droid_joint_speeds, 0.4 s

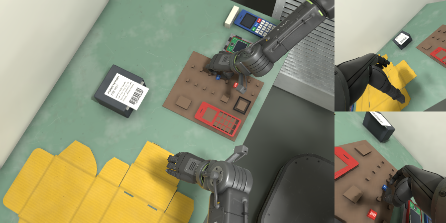R joints 84 41 -109 102 39 -57 82, 565 -144 825, 2 0 -100, 100 2 2, 5, tips 14 27 91, 15 52 92, 5 37 62, -9 34 55, -18 33 50. L joints 119 55 -115 127 66 -69 78, 484 176 1011, 0 0 -100, -100 0 0, 81, tips 13 10 103, 18 -89 104, 3 -90 105, -11 -90 102, -24 -88 86. Torso joints 687. Camera 378 309 2010, 22 -22 -95, -88 -47 -9

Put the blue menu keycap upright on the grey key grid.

[-0.06, -0.05, 0.00, -0.05, -0.06, 0.01, 0.04, 0.95, 0.000, 0.000, 0.000, 0.000, 0.000, 0.000, 0.000, 0.000, 0.000, 0.000, 0.000, 0.000, 0.000, 0.000, 0.000, 0.00, 0.00, 0.00, 0.00, 0.00, 0.00, 0.00, 0.00, 0.000, 0.000, 0.000, 0.000, 0.000, 0.000, 0.000, 0.000, 0.000, 0.000, 0.000, 0.000, 0.000, 0.000, 0.000, 0.000]
